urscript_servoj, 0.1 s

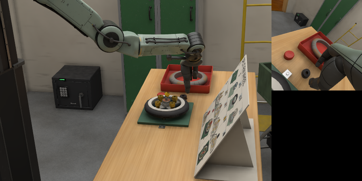R joints -43 37 47 36 -74 -78, 455 523 59, 0 0 -100, -41 91 0, 25, tips 19 25 149, 20 87 150, 8 52 89, -13 48 80. Torso joints 828. Camera 1049 -1080 804, -42 81 -41, 89 45 -5
servoj([-0.7586, 0.6498, 0.8157, 0.6289, -1.2874, -1.3585])
rq_move(199)
set_thumb([0.019, 0.025, 0.149])
set_index([0.020, 0.087, 0.150])
set_middle([0.008, 0.052, 0.089])
set_ring([-0.013, 0.048, 0.080])
set_torso([0.828])

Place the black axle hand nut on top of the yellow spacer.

servoj([-0.7581, 0.6478, 0.8196, 0.6292, -1.2877, -1.3581])
rq_move(200)
set_index([0.020, 0.086, 0.150])
set_middle([0.008, 0.053, 0.089])
set_ring([-0.013, 0.048, 0.079])
